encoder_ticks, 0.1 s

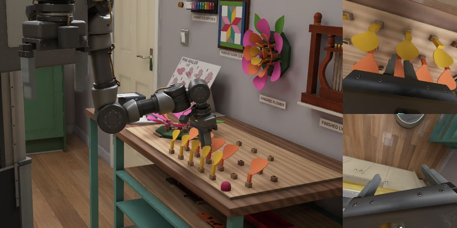R joints 124 36 -118 108 -75 24 159, 505 -278 1261, 0 0 -100, 0 100 0, 110. L joints 2 2 52 108 -15 -101 25, 323 556 913, 8 17 -98, -89 46 0, 22. Torso joints 927. Base. Camera 1203 -893 1432, -57 79 -23, 81 59 2
3459,2453,709,3279,1193,2318,3858,110,2076,2073,2635,3274,1881,901,2335,22,927,0,0,2048

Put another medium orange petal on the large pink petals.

3459,2453,709,3279,1193,2318,3858,110,2065,2079,2622,3252,1880,928,2345,22,927,0,0,2048
